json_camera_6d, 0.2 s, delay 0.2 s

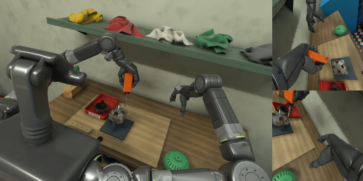R 198 76 745, -11 82 56, -23 -57 79, 91, tips 15 -6 124, 23 100 126, 6 100 125, -10 41 66, -22 39 60. L -45 -32 777, -15 81 57, -99 -14 -5, 37, tips 12 -23 124, 21 -76 125, 4 -73 126, -13 -70 122, -28 -72 109. Base. Camera 711, 11 -82 -56
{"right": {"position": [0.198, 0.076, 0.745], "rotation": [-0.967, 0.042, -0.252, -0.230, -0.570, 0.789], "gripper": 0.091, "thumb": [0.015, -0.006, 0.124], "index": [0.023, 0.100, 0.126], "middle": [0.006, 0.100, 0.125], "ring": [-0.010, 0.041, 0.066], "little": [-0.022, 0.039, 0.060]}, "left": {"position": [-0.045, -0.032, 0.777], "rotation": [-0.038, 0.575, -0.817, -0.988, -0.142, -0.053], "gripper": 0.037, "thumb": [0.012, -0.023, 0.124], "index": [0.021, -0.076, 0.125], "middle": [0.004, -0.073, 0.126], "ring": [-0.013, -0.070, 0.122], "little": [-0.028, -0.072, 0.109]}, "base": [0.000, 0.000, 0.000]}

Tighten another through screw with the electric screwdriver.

{"right": {"position": [0.197, 0.076, 0.744], "rotation": [-0.967, 0.044, -0.251, -0.230, -0.570, 0.789], "gripper": 0.091, "thumb": [0.015, -0.006, 0.124], "index": [0.023, 0.099, 0.126], "middle": [0.006, 0.100, 0.125], "ring": [-0.010, 0.041, 0.066], "little": [-0.021, 0.039, 0.060]}, "left": {"position": [-0.038, -0.016, 0.775], "rotation": [-0.116, 0.567, -0.816, -0.984, -0.179, 0.016], "gripper": 0.022, "thumb": [0.015, -0.063, 0.108], "index": [0.020, -0.057, 0.120], "middle": [0.005, -0.059, 0.121], "ring": [-0.012, -0.065, 0.121], "little": [-0.028, -0.071, 0.109]}, "base": [0.000, 0.000, 0.000]}
